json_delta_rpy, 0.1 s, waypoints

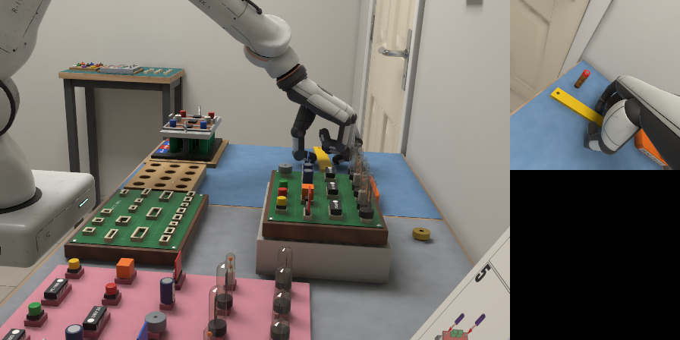R 669 246 2, 0 0 -100, 100 8 0, 17, tips 24 39 154, 24 93 157, 9 62 106, -14 57 93, -30 55 85. Base. Camera 610 -862 338, -8 95 -31, 100 9 4

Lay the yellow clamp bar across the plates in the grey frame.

{"arm": {"position": {"x": 0.0, "y": 0.0, "z": -4.0}, "rotation": {"roll": -0.1, "pitch": -0.1, "yaw": 0.1}, "grip": 0.00, "thumb": {"thumb_x": 0.7, "thumb_y": 8.7, "thumb_z": -0.1}, "index": {"index_x": 1.0, "index_y": -12.0, "index_z": 0.0}, "middle": {"middle_x": -0.1, "middle_y": 0.0, "middle_z": -0.5}, "ring": {"ring_x": -0.9, "ring_y": -0.4, "ring_z": -0.3}, "little": {"little_x": -0.5, "little_y": 0.9, "little_z": -1.2}}, "base": {"forward": -0.2, "left": 0.2, "turn_left": 0.0}}
